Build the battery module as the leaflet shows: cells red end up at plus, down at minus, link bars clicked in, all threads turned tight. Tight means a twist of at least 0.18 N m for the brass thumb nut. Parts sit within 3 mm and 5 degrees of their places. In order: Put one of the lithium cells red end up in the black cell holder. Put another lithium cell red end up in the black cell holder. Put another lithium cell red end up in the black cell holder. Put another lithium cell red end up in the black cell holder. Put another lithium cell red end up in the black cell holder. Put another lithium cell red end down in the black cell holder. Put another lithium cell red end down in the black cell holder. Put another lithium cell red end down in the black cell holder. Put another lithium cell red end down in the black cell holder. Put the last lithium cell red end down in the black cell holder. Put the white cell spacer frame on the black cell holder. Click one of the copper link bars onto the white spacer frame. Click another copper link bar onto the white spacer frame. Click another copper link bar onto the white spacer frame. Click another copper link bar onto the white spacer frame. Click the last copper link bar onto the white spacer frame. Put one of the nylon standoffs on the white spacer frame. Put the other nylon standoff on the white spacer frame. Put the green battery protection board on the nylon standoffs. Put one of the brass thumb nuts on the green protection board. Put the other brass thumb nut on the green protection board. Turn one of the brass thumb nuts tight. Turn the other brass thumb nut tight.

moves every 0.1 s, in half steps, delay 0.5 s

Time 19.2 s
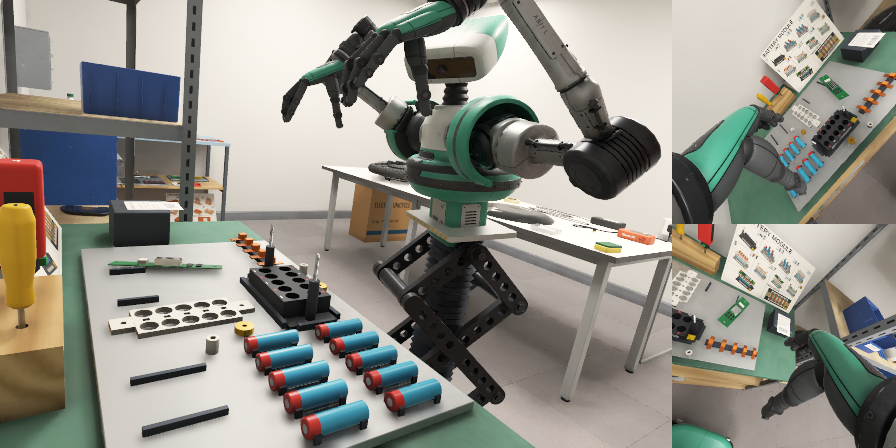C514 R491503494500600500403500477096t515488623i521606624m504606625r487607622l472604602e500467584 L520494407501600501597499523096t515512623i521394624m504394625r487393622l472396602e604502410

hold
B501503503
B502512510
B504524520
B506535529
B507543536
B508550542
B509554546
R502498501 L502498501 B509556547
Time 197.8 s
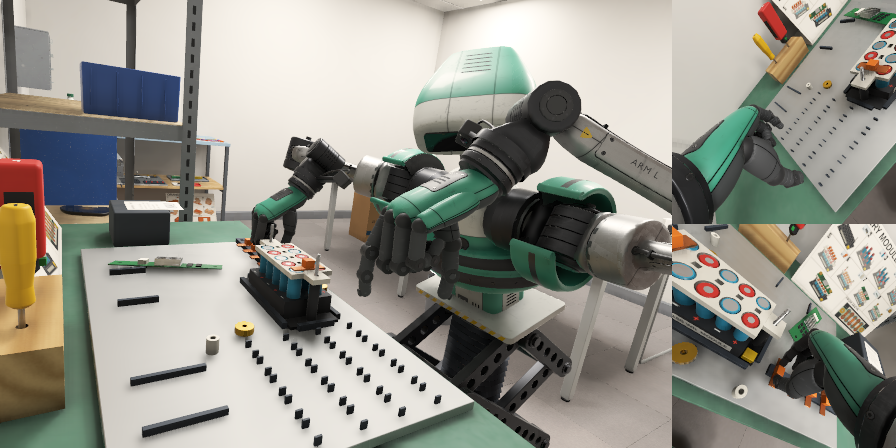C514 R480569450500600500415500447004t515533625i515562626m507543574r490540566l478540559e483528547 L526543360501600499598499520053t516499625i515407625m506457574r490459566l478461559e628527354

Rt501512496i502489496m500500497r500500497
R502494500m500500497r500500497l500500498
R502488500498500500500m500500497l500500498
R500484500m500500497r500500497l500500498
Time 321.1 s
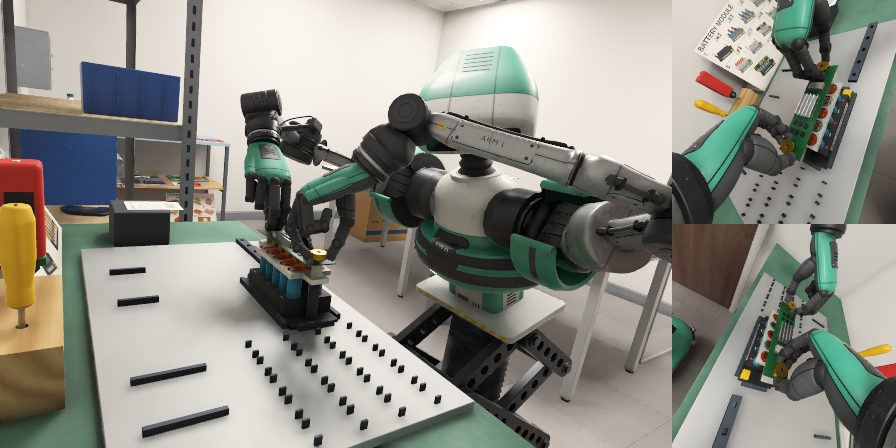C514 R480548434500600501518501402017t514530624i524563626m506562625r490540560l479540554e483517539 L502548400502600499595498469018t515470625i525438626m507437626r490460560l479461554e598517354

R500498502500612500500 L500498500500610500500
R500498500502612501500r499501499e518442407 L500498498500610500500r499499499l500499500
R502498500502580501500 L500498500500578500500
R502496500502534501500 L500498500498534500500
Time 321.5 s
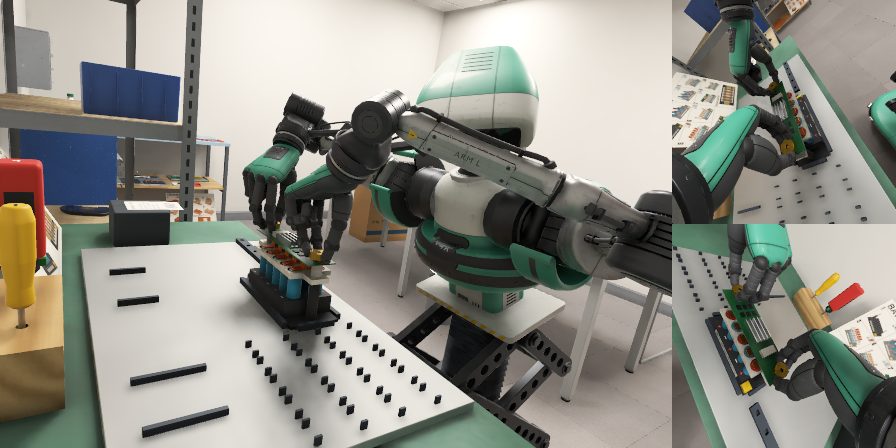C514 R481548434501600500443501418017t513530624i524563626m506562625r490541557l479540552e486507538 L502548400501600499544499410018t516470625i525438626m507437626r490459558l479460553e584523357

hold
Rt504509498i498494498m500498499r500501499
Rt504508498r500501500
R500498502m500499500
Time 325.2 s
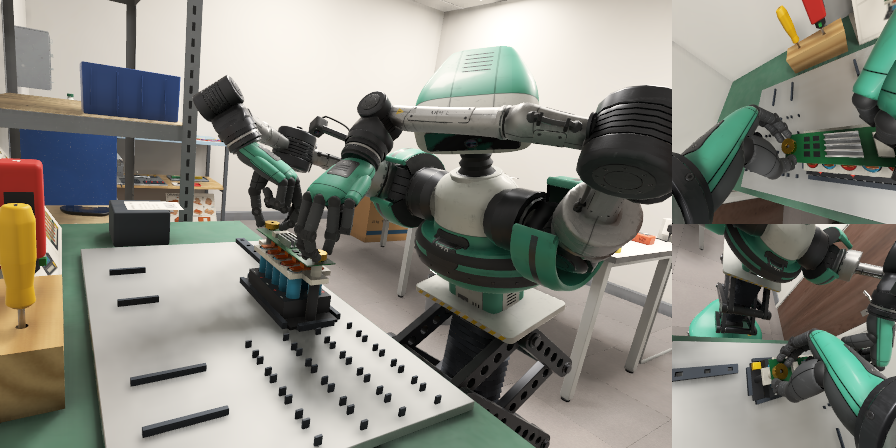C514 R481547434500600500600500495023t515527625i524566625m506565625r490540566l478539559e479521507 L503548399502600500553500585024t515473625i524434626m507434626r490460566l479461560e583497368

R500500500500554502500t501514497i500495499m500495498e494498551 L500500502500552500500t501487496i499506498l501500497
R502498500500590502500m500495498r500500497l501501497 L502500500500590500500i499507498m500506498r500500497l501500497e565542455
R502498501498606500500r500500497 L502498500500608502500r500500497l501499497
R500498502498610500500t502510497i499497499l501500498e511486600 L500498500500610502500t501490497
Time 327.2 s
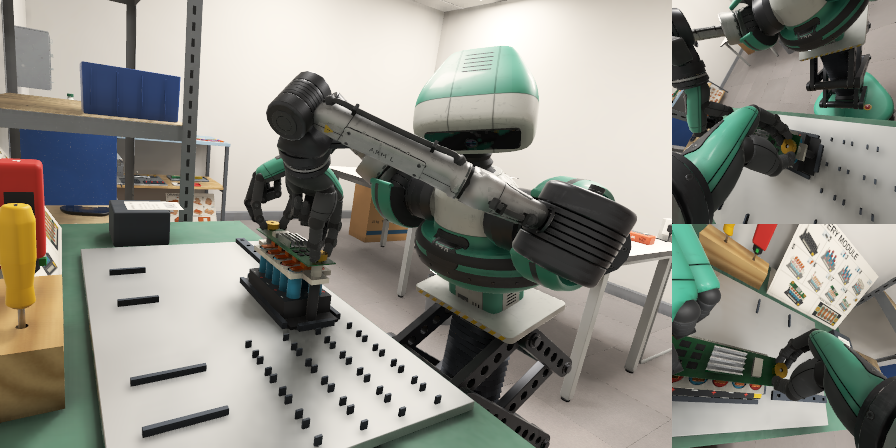C514 R481548434500600500401500488018t516530624i523563625m507563625r490543556l478542551e489495522 L502548400500600501462501407018t516469624i524436625m506437625r490458556l478458551e567523366

R502498500500492498500t500500499i499500500m501500500 L502498500498492500500t500501500i500499500m500499500l500500499
R500498500500466498500t500499500i499501500m501501500e496510532 L502498500500464500500i500499500m500499500l500500499e531494482
R500498500500428498500t500498500i500502500m500502500 L502496500500428500500t500502500i500498500m500498500
R502496501500406500500t500498500i500503500m500503500 L502496501500408500500t500502500i500498500m500498500
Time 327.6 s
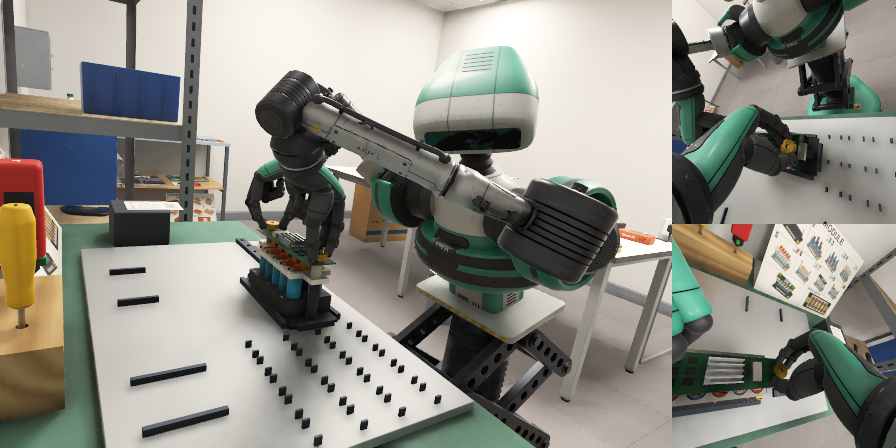C514 R481548434500600500400500492018t516529625i524563625m506563625r490543556l478542551e490495521 L502548400500600500460500408018t515470625i524436626m506437626r490457556l478458551e566523366

R502496500500400500500t500497500i500504500m500504500e487552573 L500496502500402500500t500504500i500496500m500497500e586496464
R500498500500400500500t500498500 L500496500502400501500i500498500
R500498500498400499500i500501500m500502500r500499501l500499501 L502496500502400501500t500502500m500498500r500501502l501501503e581484478
R500496500498400499500t499500500r500499502 L502498501500400502500r500502506
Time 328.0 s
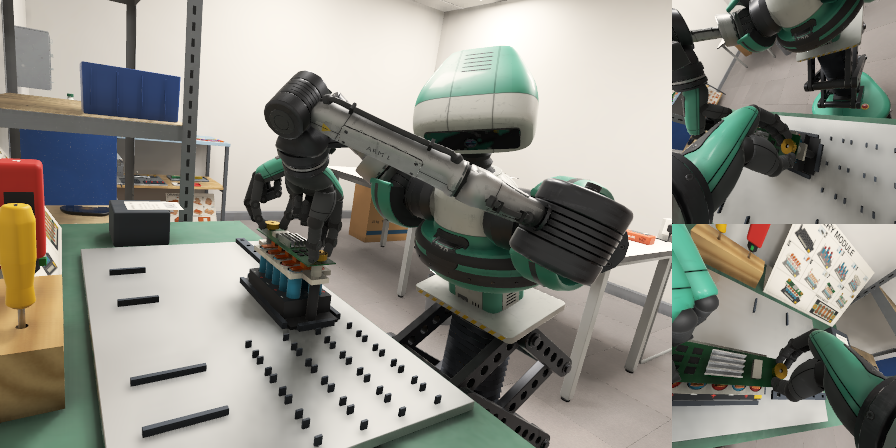C514 R481548434501600500406501465022t516527625i523565625m507564625r490543556l478542551e488498528 L502548400500600499486499401022t515471625i524434626m506435626r490457556l477458550e573522362

R500496500498400499500r500498506l501498505e486540501 L500498502500402502500r500501504l501501504
R500498498500400498500r500499504l501499503 L500498502500402502500r500502506l501502506
R500500498498400499500l501499506 L500500502500402500500t500499500r500501505e525460508
R500502500498402500500t500501500r500498503 L500500502500402500500l500500503
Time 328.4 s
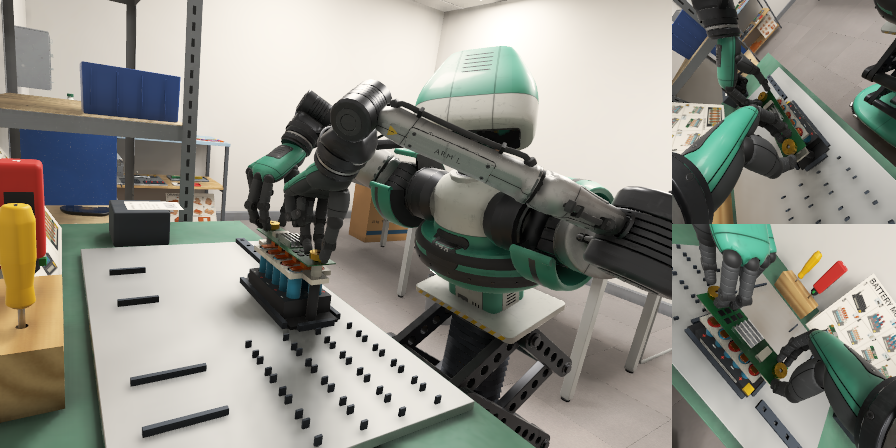C514 R481547434500600502455502411028t516525625i523568625m507568625r490543556l478542551e485509540 L502547400501600499557498418028t515475625i524431626m506432626r490457556l478458551e590520355

R500500500500402500500r500498503l501499504e483516432 L500500502500402500500l500500502
R500500500500400500500r500499503l500500502 L500500502500400500500r500500501
R501502498500400500500l500500501 L500500500500400500500
R500506500500402500500r500501502e497506406 L500504502500400500500e436454543
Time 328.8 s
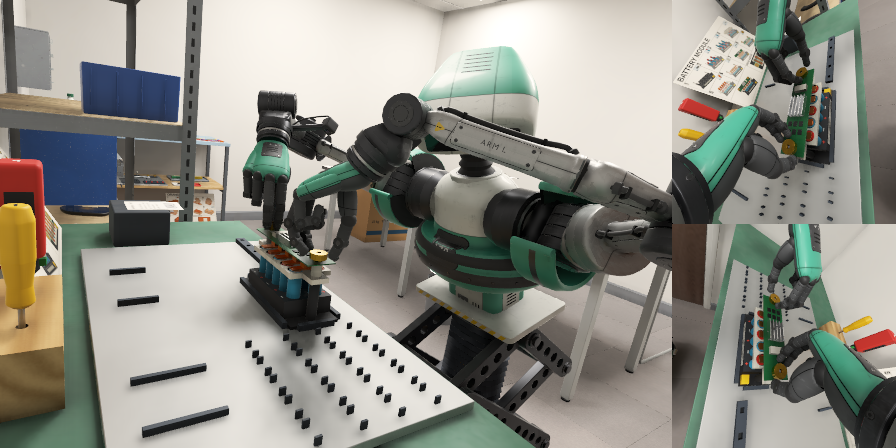C514 R481547434500600501528501404028t515525625i524568625m507568625r490541561l478540555e482517537 L503548400502600499597498478029t515475625i524431626m506431626r490459563l479461557e599514355

R498502499500404500500 L498502500500402500500
R500500500502432501500 L500500500500430498500r500500501
R502498500502470501500 L500498502500470498500
hold
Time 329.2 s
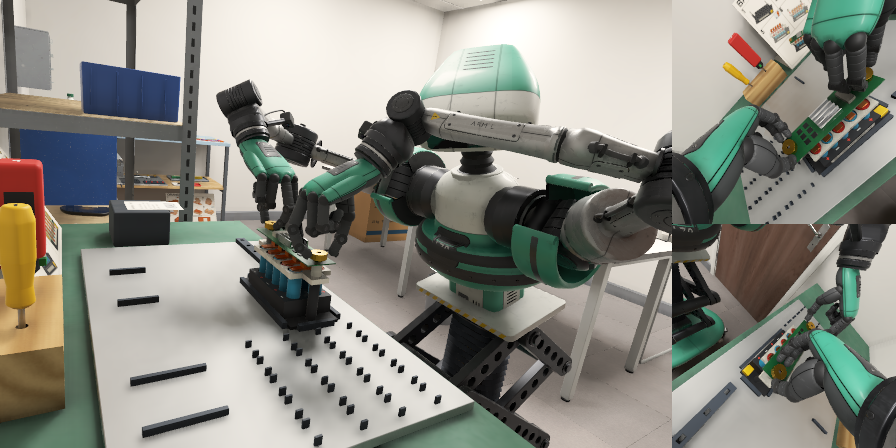C514 R481547434499600500585501448027t515526625i524568625m507568625r490539564l478539559e479521520 L503548400502600500587499550028t515474625i524431626m506431626r490459565l478461559e593503361

hold
hold
hold
hold
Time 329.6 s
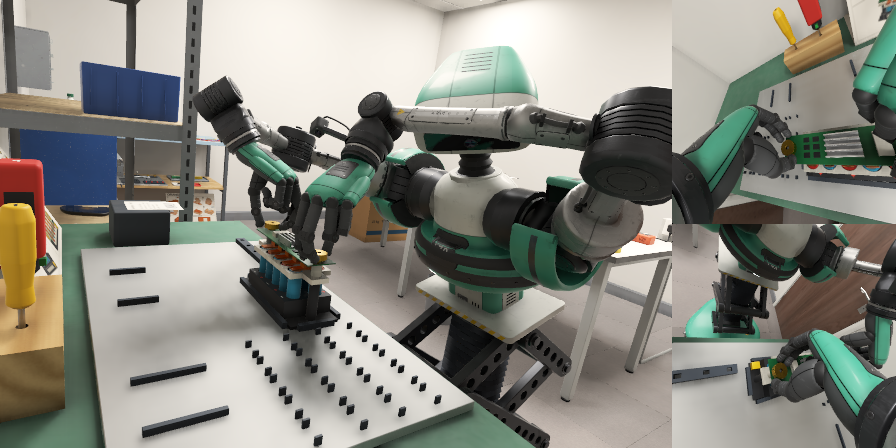C514 R481547434500600500600500495027t515526625i524568625m507568625r490540565l478539559e479521507 L502548399501600500552499585028t515474625i524431626m506431626r490459566l478461559e583497368

L502500501
hold
L500500500
hold
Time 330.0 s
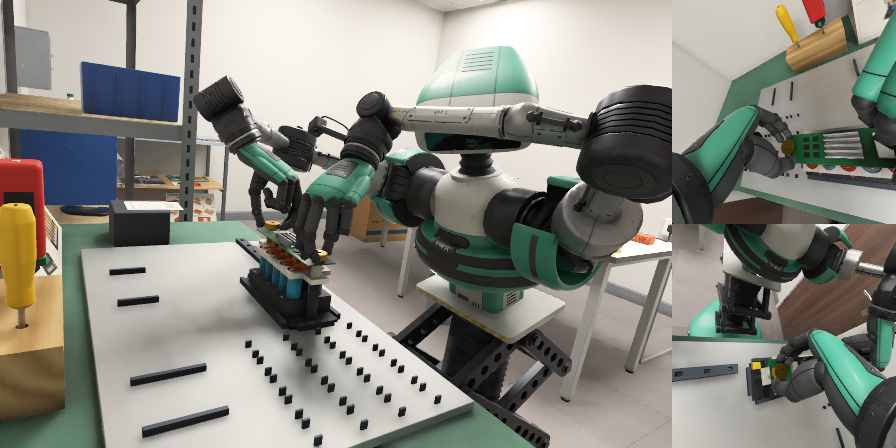C514 R481547434500600500600500495027t515526625i524568625m507568625r490540566l478539559e479521506 L502548400501600500552499585028t515474625i524431626m506431626r490459566l478461559e583497368

L500500500
Rt500505500i500496500m500496500 Lt500495500i500505500m500505500
R500498502498502500500t500506500i500495500m500495500 L500500500498502500500t500494500i500506500m500506500
R500500502498504500500t500506500i500495500m500495500 L500500500498504500500i500506500m500506500e505494503
R500500500500506500500t500500499i500495500m500495500 L500498502500506500500t500499499m500503499
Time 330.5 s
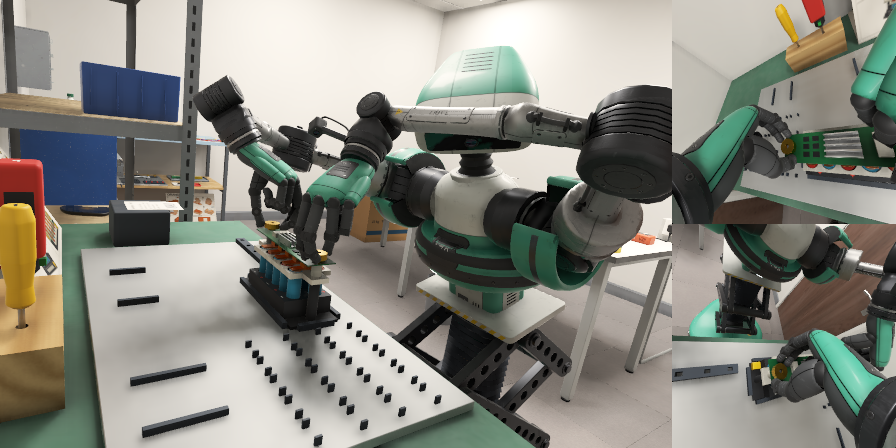C514 R481547434499600500600501495027t515526625i524568625m507568625r490540566l478539559e479521506 L502548400501600500552499585028t515474625i524431626m506431626r490459566l478461559e583497368

R502498500500508500500t500504499i500499500m500499500 L502498501500508500500t500494498i499503499r500500499
R502498500500510500500t501509498i500498499m500497499r500500499l501500499e500492510 L502500500500510500500t501490497i499505498m500504497r500500497l501500498
R500500500500522500500t501514496i499496498m499496497r500500497l501500497 L500500500500522500500t501488497i499506498m500506498
R500500502500560500500t501514496i499495498m499495497 L500498500500560500500i499506498m500505498r500500497l501500497
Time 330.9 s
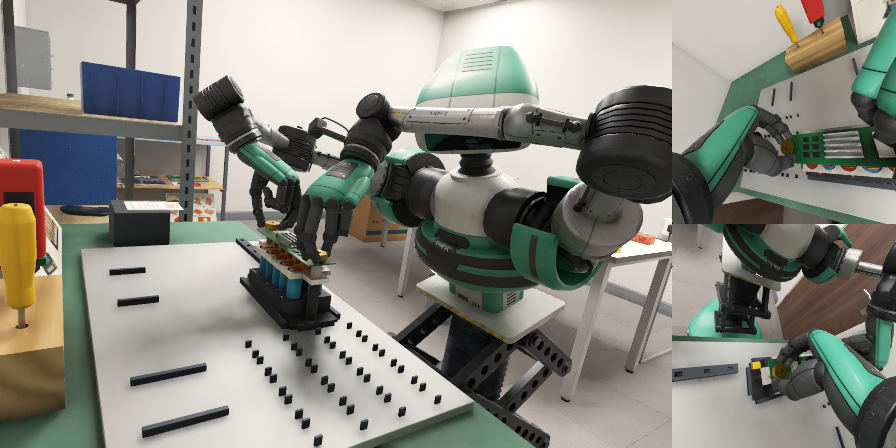C514 R481547434499600500600501493020t515529625i524564626m507564625r490540566l478539559e479521507 L502548399501600499553500585020t515471625i524436626m506436626r490459566l478461559e583497368

R502500501500594500500i499494498m499494497r500500497e496496592 L502498500500594500500r500500497
R502498500498608500500m500494498r500500497l501500498 L502498500500608500500l501500498
R502498500498610500500i499495499l501500498 L502498500500610500500r500500497l500500498e555556464
R500498500498608500500t503513497r500500497l500500498 L500498500500608502500
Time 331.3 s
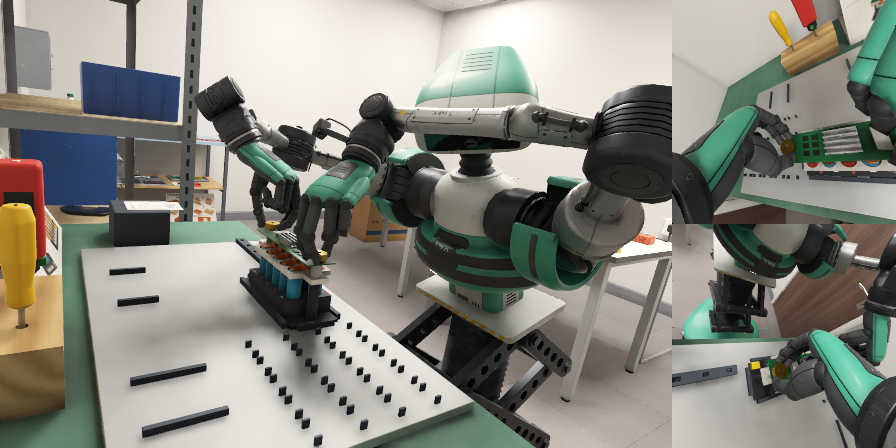C514 R480547434499600500599501483019t515530625i524563625m507564626r490540564l479539558e479521510 L502548400502600499562500579018t515470624i524437625m506437625r490459564l479461558e585497367

R500498500498606500500r500501497l500500498 L500498500502606501500t500489497r500500497l500500498
R500498500498606499500e523468552 L500498498502606500500
R500498500498606499500r500501498l500501498 L500498498500606500500m500505498r500499497l500499498
R502498501498606500500 L500498500500606502500e451528502
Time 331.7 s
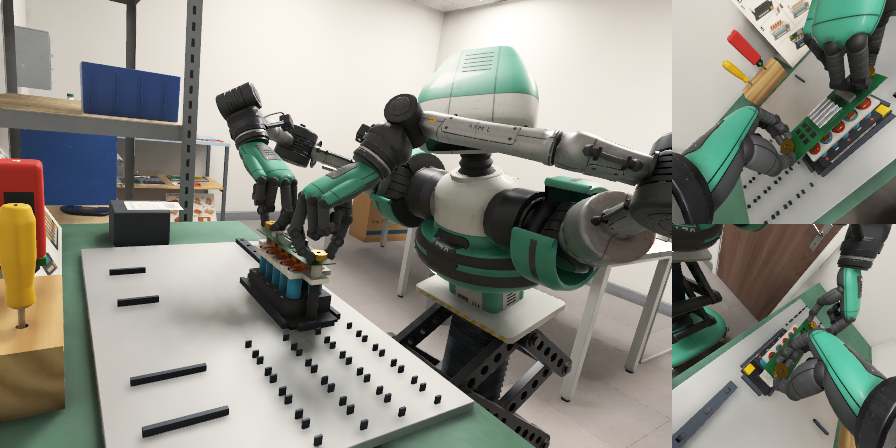C514 R481548434499600501560501420017t514530624i524562625m506563625r490540561l479540555e480519530 L502549400502600499599498514018t516470624i524437625m506437625r490460561l479460555e598509357

R502498500500606500500e516446483 L500498500500606502500
R502498500500608500500i498493498r500501499l500501499 L500498498500608500500r500499499l500499499
R500498500500610500500 L500498500500610500500e405510532
R500498500500612500500e518438417 L500498500500612500500
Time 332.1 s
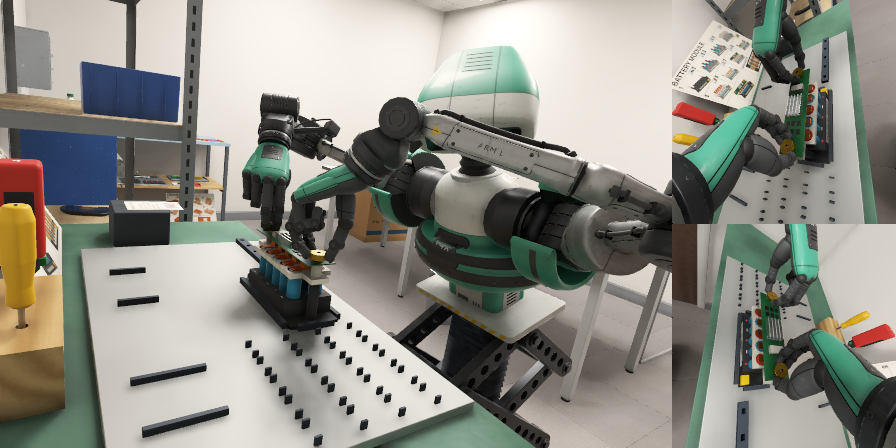C514 R481548434500600501485501401017t515531624i524563625m506563625r490541558l479540553e484513541 L502548400502600499579498439018t516469624i524437625m506437625r490460558l479460553e596518355

R500498502500608500500t503512497r499501499l500501499 L500498500498608500500t499490497r499499499l500499499
R500498502502570501500 L500498502498570499500
R500498502502528501500 L500498502498526499500
hold
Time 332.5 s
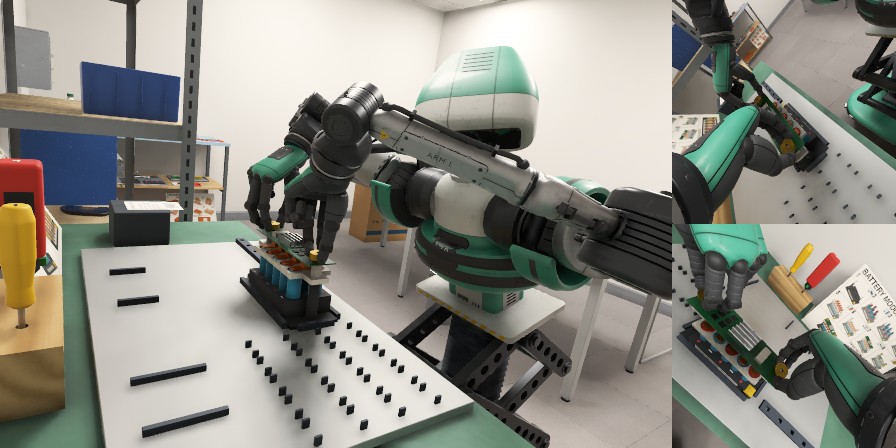C514 R481548434501600500418500442017t514531624i524563625m506563625r490541557l478541552e487501534 L502548400500600500511500401018t516469624i524437625m506437625r490458557l478459552e579522359

hold
hold
hold
L502496501
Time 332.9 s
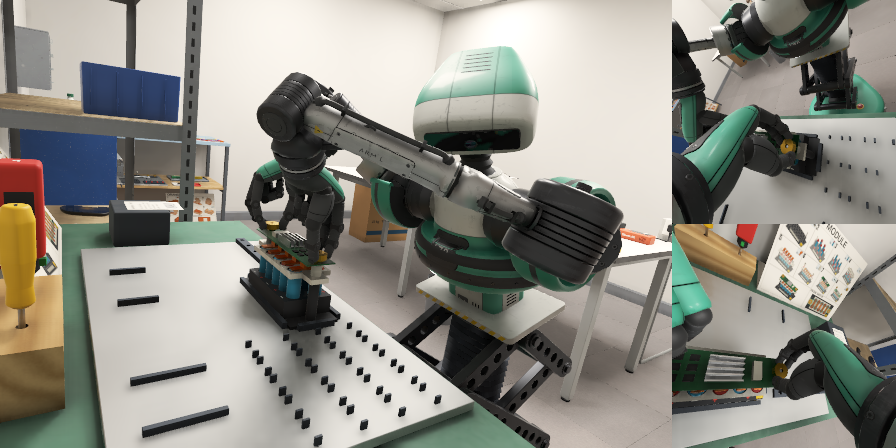C514 R481548434500600500400500491018t515530625i524563625m506563625r490542556l478542551e490494521 L502548400500600501460501408018t516469624i524436625m506437625r490458556l478458551e567522366

hold
hold
R502498501500496500500t501507498i499496499m500497499 L500496502500496500500t499494499i499503499m500503499
R502498500500486500500t500501500i500499500m500499500 L500496502500486500500t500499500i500501500m500501500
R500496500500454500500t500499500i500501500m500501500e494514541 L502494501500454500500t500501500i500499500m500499500e540494478
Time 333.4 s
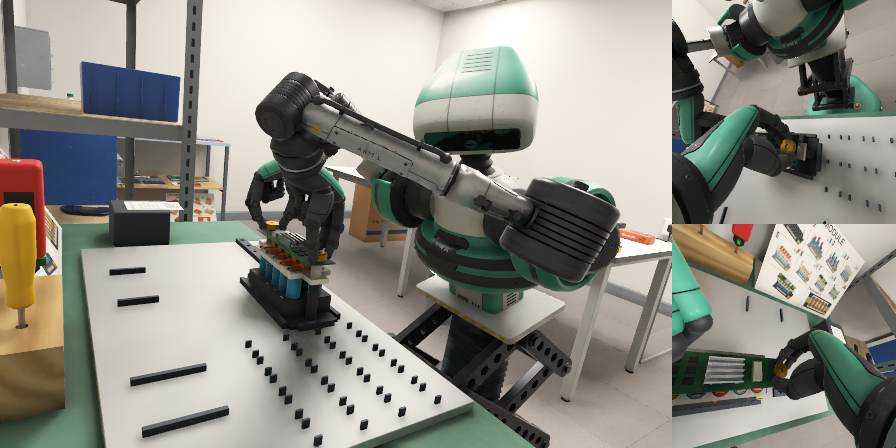C514 R481548434500600500400500491018t516530625i524563626m506563625r490542556l478542551e490494521 L502548400500600500460500408018t516469624i524437625m506437625r490458556l478458551e567522366

R500496500500420500500t500498500i500502500m500502500 L502494501500420500500t500501500i500498500m500498500
R502496501500406500500t500498500i500503500m500502500 L502496500500404500500t501502500i500498500m500497500e580496459
R500498502500402500500t499498500i500503500m500503500 L502498500500402500500t501502500i500497500m500497500
R500498500500400500500t500497500i500503500m500503500e489552556 L502498500500402500500e584488475
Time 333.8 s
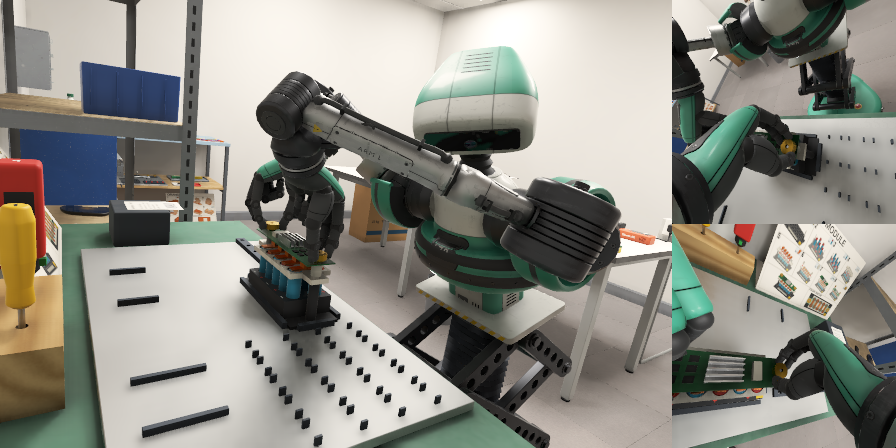C514 R481548434500600500401500487018t516530625i524563626m506563625r490542556l478542551e490495522 L502548400500600500465500406019t515470625i524436625m506437626r490458556l478458551e568522365

R500498500500400500500 L500498502500402502500
R500496500500402498500t500499500m500501500r500498503l500500502e493528514 L502498501500402502500m500499500r500500503l501502503e568474491
R498500500500402498500r500498506l501498505e483544496 L502500501500402502500t499501500r500501504l501503505
R498498499498402499500t499500500l501497506 L500498502502402501500r500502507l500501503
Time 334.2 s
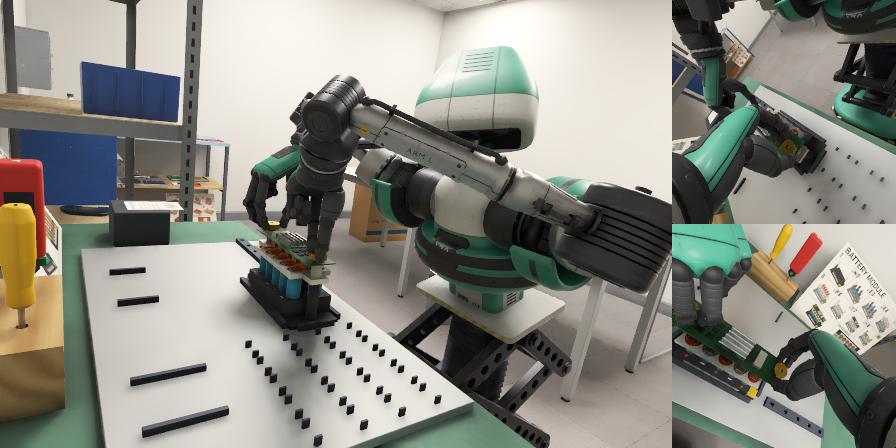C514 R481547434500600501430501429024t516527625i524566626m506566625r490542556l478542551e487504536 L502547400501600499529499404024t516473625i524434626m506434626r490458556l478458551e583521357

R498502500500400498500l501499503e478536460 L499500502502402500500r500500504l500501505
R500500500500400500500r500500502l500500502 L500500502500402500500r500500504
R502500500500402500500i500499500r500500502l500500502 L502500501500402500500r500500502l501501504
R502504500500402500500e487514417 L500502502500400500500r500500502e458448531
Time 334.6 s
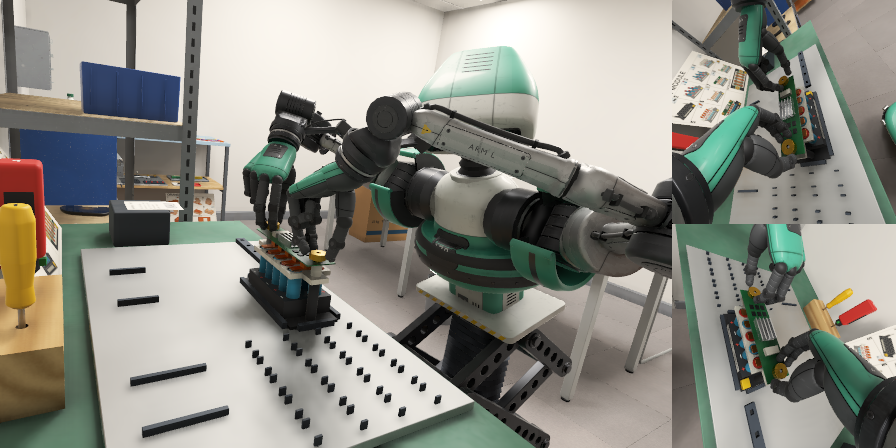C514 R481547434499600501496501400028t516525625i524569626m506568625r490540559l478542553e484513540 L503547400501600499586498449026t516474625i524432625m506432626r490458558l478460553e598516355

R500502498500400500500r500500502 L498502500500400500500r500500502
R500502500500400500500r500500502l501500501e501502405 L498502500500400498500e436446549
R502502500502408500500 L500502500500408498500r500501501
R500500500502444501500 L502500501498442499500
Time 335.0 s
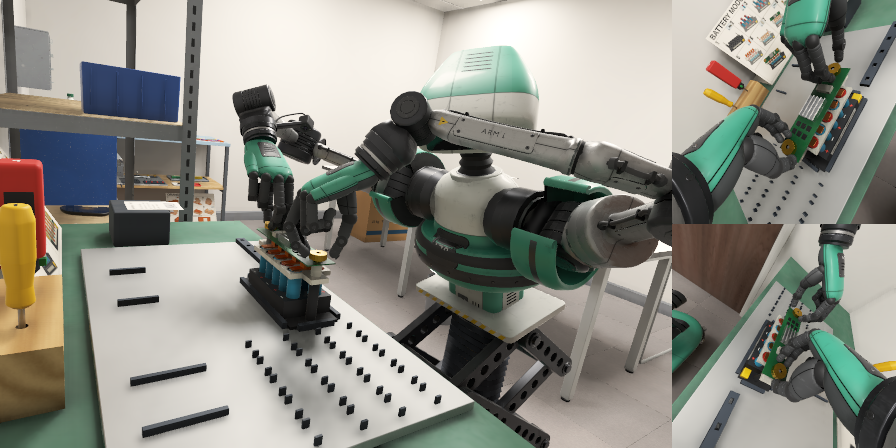C514 R481547434499600500565501424028t515525625i524568626m506568625r490540563l478540557e479520529 L503548400501600500598499520027t515474625i524432625m506432626r490459564l478461558e598507358

R500498500500480502500r500500501l500499501 L502498501500478498500
R502498501
hold
hold
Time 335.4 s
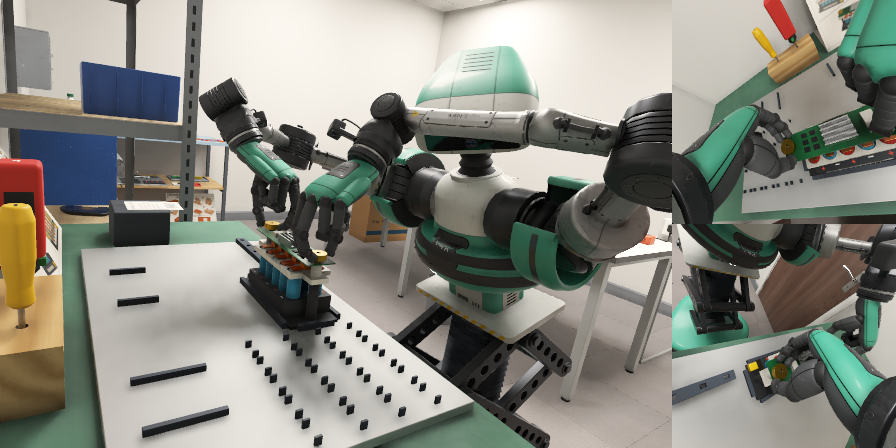C514 R481547434500600499599500486028t515525625i524568626m506568625r490540565l479540559e479521509 L502548399501600500560500580027t515475625i524432625m506432626r490459566l479461559e586496367

hold
L500502500
hold
hold
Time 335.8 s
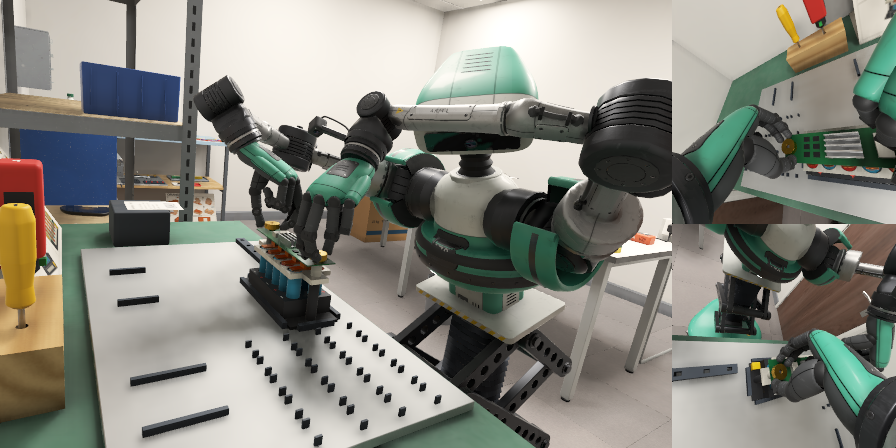C514 R481547434500600499600500495028t515525625i524568626m506568625r490540566l478539560e479521507 L503548400501600500552500586027t515475625i524432625m506432626r490460566l479461559e584495369

hold
R500500500500502500500t500507500i500493500m500495500 L500500500500502500500t500494500i499505500m500506500
R500500500500504500500 L500500500500504500500
R500500500502506500500t500507500i500493500m500495500 L500498502500506500500t500494500i500506500m500506500
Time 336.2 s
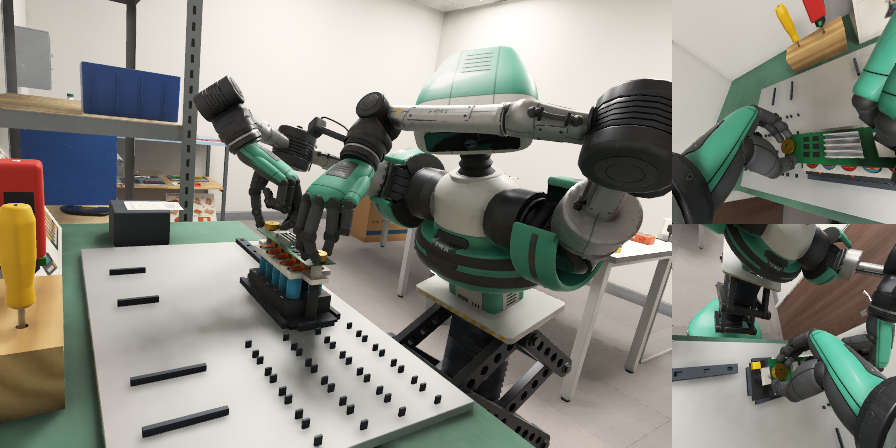C514 R481547434500600500600500495028t515525625i524568626m506568625r490540566l478539560e479521507 L502548400502600500552499585027t515475625i524432625m506432626r490460566l479461559e583496369

R500498500500506500500t500503499i500497499 L500498502500508500500t500498499i500501499m500502499
R500498500500508500500t501507498i499495498m500498499r500500499l501500499 L500500502500508500500t500494498i500503499m500504498
R500500502500518500500t501512496i499493497m500497498r500500497l501501498 L500500502500516500500t501490497i499504498m500506497r500500497l500499498
R500500502500552500500t501514496i498491498m500495498l501500497e497494552 L500498500500552500500t501488496i499506498m500507497l501500497e540518471
R500498500500590500500t502512497i499493498m500497499r500500497l501500497 L502498500500590500500t501488497r500500497l501499497
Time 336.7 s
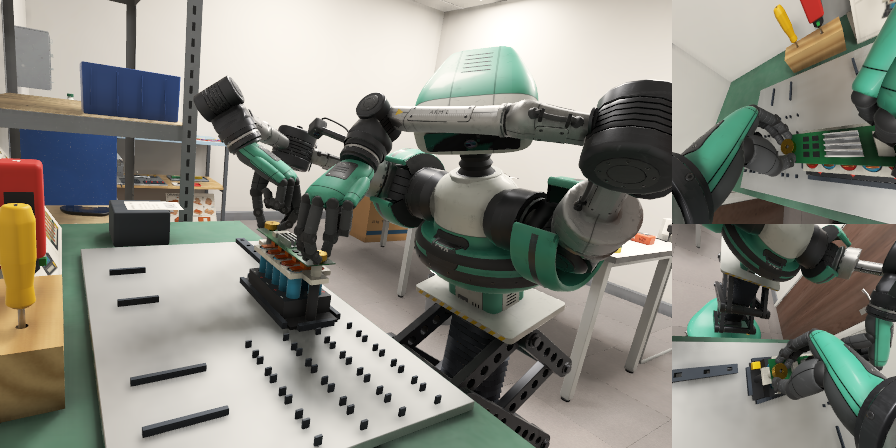C514 R481547434500600500600500492020t515529625i524563626m506564626r490540566l478539560e479521507 L502548400502600500554499584020t515471625i524436626m506436626r490460566l479461559e584496369

R502498500498608500500t503510498r500500497l501500497e503490602 L502498501500608502500t500490497i499504499m500505498r500500497l501499498
R502500500498610500500t504511497r500500497 L502498500500610502500t499489497m500506498l501499498
R500498502498608500500t504513497i498493498r500500497l500500498 L502498500500608502500i499505499r500500497l500500498
R500498502498606500500r500501497l500500498e522476573 L500498500500608502500l500500498e517536485
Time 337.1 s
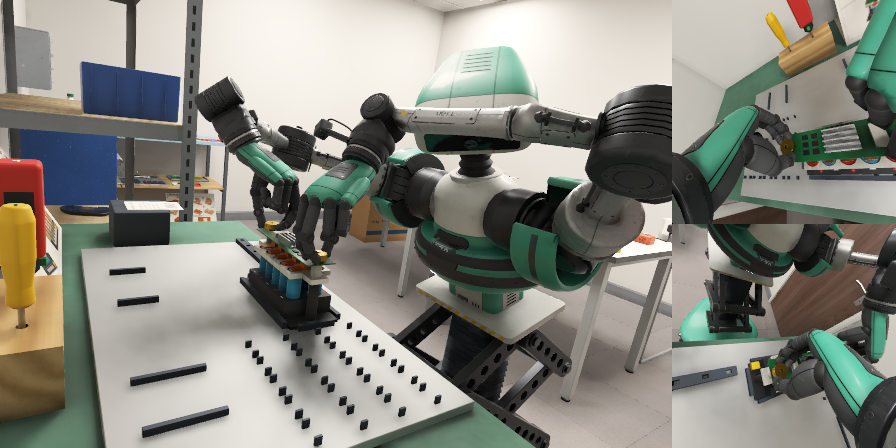C514 R480548434500600501596500473017t513530624i525563626m506563625r490540564l479539558e479521513 L502549400502600500570499571018t516470624i524437625m506437625r490460564l478461557e588498365

R500498502498606500500t504513496i498492497m500496498l500500498 L500498498500606500500r500499497l500500498e495542487
R502498501498606500500r500501498l500501498 L500496498500604502500
R502498500500606498500r500501498 L500498498500606502500r500499498l500499498
R502498500500606498500t504513497i498491498l500501499e517448487 L500498500500606500500e435522510
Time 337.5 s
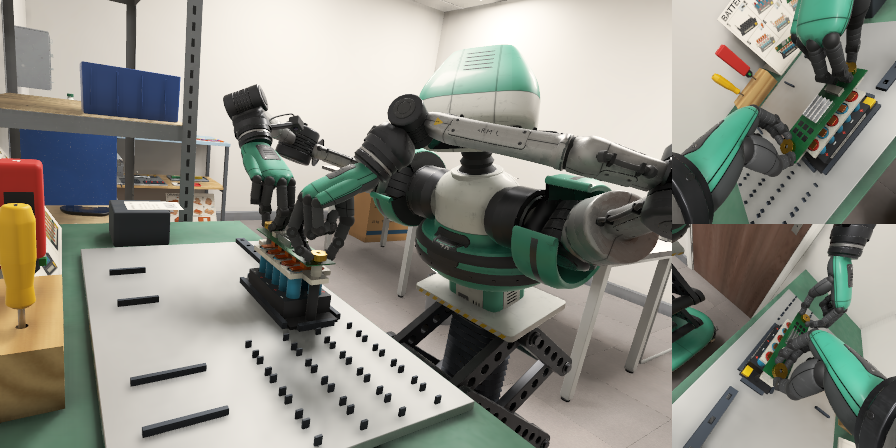C514 R481548434500600501546501411017t514530625i525562626m506562625r490540560l479539555e481518533 L502549400502600499600498498018t515469624i523437625m506436626r490460561l479460555e599510356

R502498500500608500500 L500498500500608500500r500499498
R502498500500610502500t505513497r500501499l500501499 L500498500500610500500e406510530
R500498500500612502500e519436419 L500498500498612500500
R500498502502610501500 L500498502498612500500
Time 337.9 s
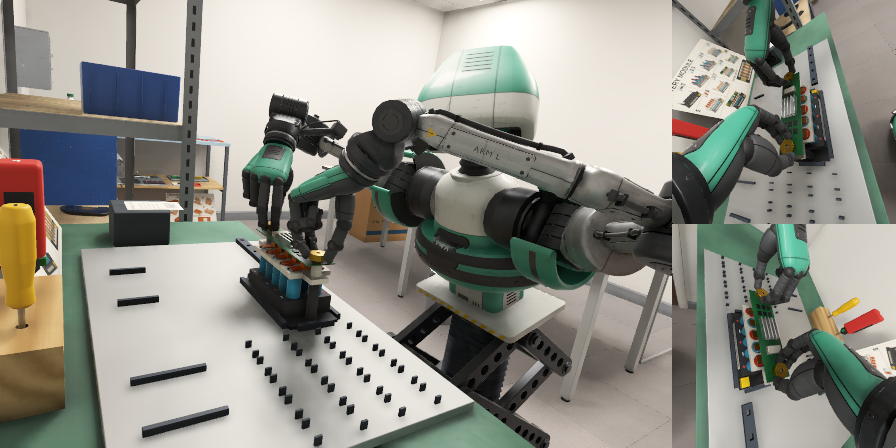C514 R481548434500600501469501405017t514530624i524563625m506562625r490541558l479540552e485510541 L502548400501600500569499427018t516470624i524437625m506437626r490459558l478459553e594519355

R502498501502578501500r499501499 L500496502498580499500
R502498500502536501500 L500498502498534499500
hold
hold
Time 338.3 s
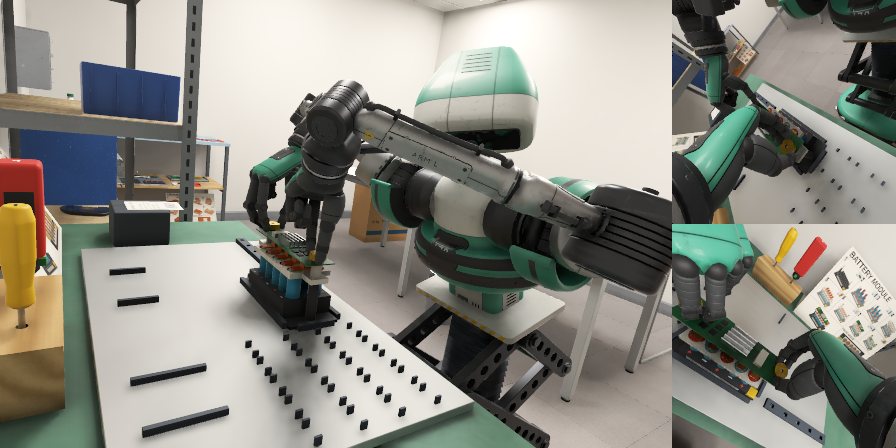C514 R481548434501600499410500457017t514530625i524563626m506562625r490542556l478541551e489498530 L502548400500600500494500400018t516470624i524437625m506437626r490458556l478459551e576521361

hold
hold
L502496501t497489497r500499499l500499499
R502496501
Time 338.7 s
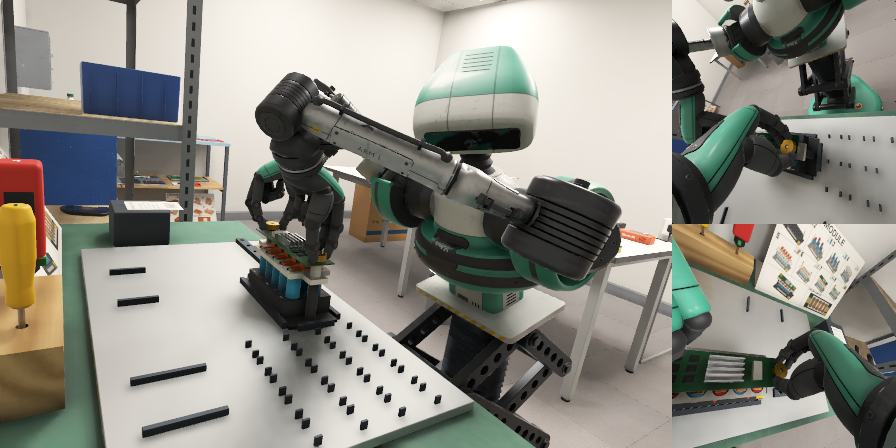C514 R481548434500600500400500492017t514530625i524563626m506562625r489543556l478541551e491493521 L502548400500600501460500408018t516470624i523437625m506437625r490458556l478459551e567522366

L503496503
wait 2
R502496501500496500500t505512497m500497499 L502496501500496500500t497489497i500503499m500504498
R502496501500486500500t502505499i499496499m500499500 L502496501500486500500t499495499i500501500m500502499
R502494501500454500500t500499500i500501500m500501500e494514543 L502494501500454500500t500501500i500499500m500500499e536494479
R502494500500422498500 L502494501500422500500m500499500
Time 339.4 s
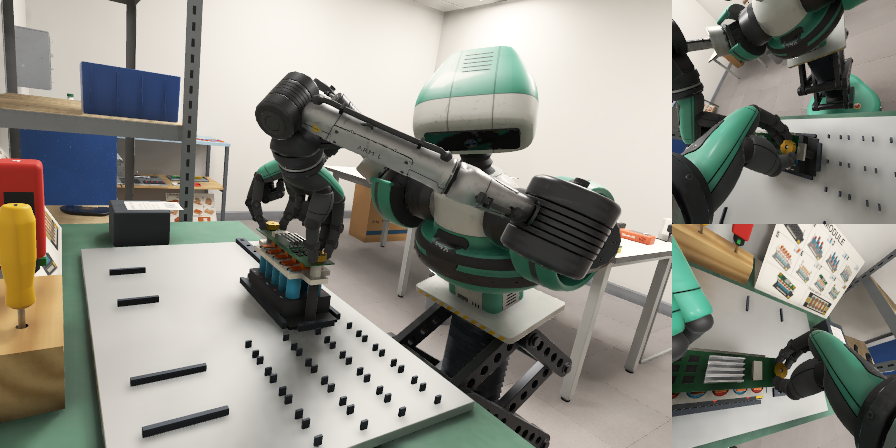C514 R481548434500600500400500491017t514530625i524563626m506562625r489543556l478541551e491493521 L502548400500600500460500408018t516470624i523437625m506437625r490457555l478458550e567522366

R502494501500406498500t499498500i500501500m500502500e485548578 L502494501500406500500t501502500i500498500m500499500e581496463
R500498502500402500500t499498500i500502500m500502500 L502496500500402500500t501502500i500498500m500498500
R500498500500400500500t499496500i500504500m500503500 L502498500500400500500t501503500i500497500m500497500e582488473
R500500500500402500500t500497499i500504499m500504499r500500503l500500503e489548538 L502498500500400502500m500497500r500501502l500501501
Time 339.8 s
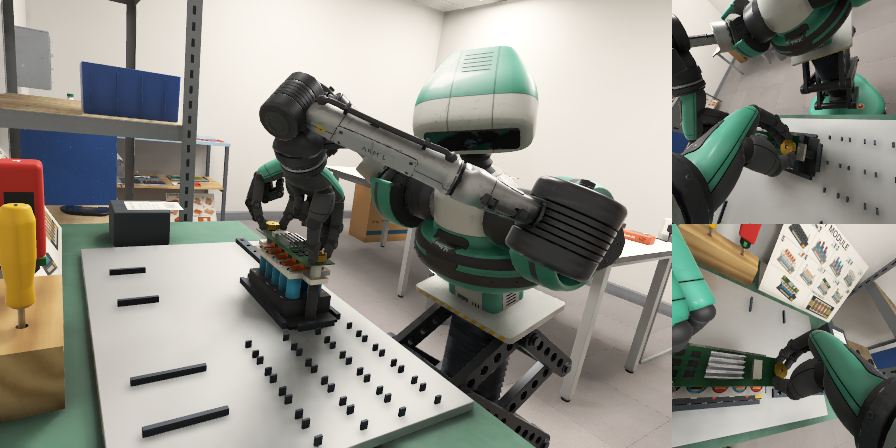C514 R481548434500600501403500475019t515529625i524564626m506563625r489543556l478541551e490495525 L502548400500600500476500403020t515471625i524437625m506436626r490457555l478458550e571521363

R498500500500402498500m500503500r500499504l500499503 L502498500500402502500t500501500i500498500l501503503
R500498500500402498500t501500500i500501499m500501500r501498507l501498506 L502498501500402502500t499500500r500502506l501502505
R500502500500402498500r500499504 L500502502502402500500r500501504l500501503e534466506
R498502500500400500500i500499500m500499500r500500504l500500503 L499500502502402500500r500501507l500501505
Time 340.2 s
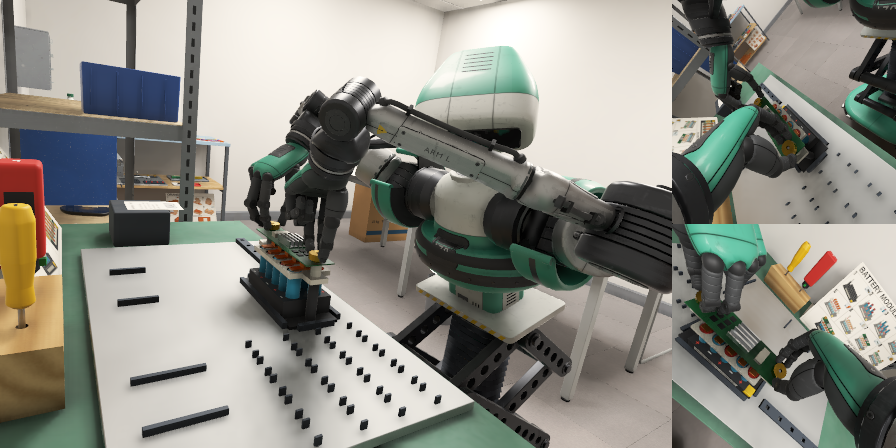C514 R481547434500600501444501417024t514527625i524566626m506566625r489543556l478541551e487506539 L502547400501600499546498411025t516474625i524434625m506434625r490457555l478458550e588519356

R500500500500400500500r500500502l500500502e480524443 L500500502500402500500
R502500500500400500500r500500502 L500500502500402500500r500500504l501501504
R502502500500400500500r500500502e488510419 L500500502500400500500e461440534
R500504500500402500500r500500502l501500501 L500500500500400500500
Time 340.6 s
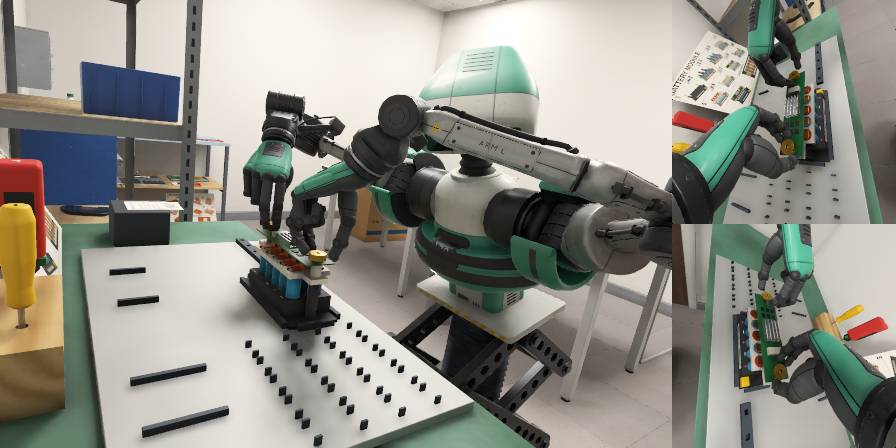C514 R481547434500600501514501401028t515525624i524569625m506569625r490541562l478539557e483515539 L503548400502600499594498466028t515475625i524433625m506432626r490459560l478460555e600513355

R500502500500402500500r500499501 L500500502498400500500
R500504500502408500500r500499501e506502410 L500504502500408498500e433456552
R500504500502442501500 L500504500500442498500
hold
